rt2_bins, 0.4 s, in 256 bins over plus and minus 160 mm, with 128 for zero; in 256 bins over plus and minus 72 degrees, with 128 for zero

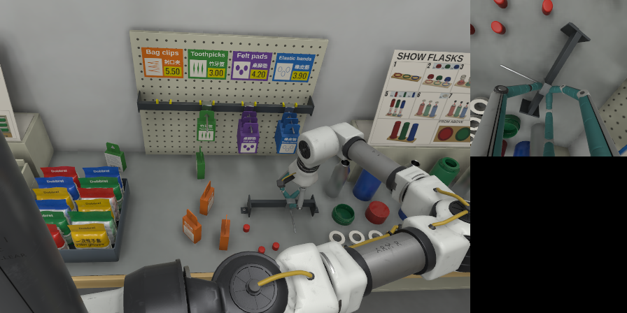R 460 -501 52, 18 -4 -98, 97 -15 19, 10, tips 0 -22 199, 4 4 200, -5 4 199. Base. Camera -147 -108 925, 66 -21 -72, -22 -97 9

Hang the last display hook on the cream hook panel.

0 129 130 161 128 128 128 239 128 128 128 128 128 128 128 128 128 128 128 128
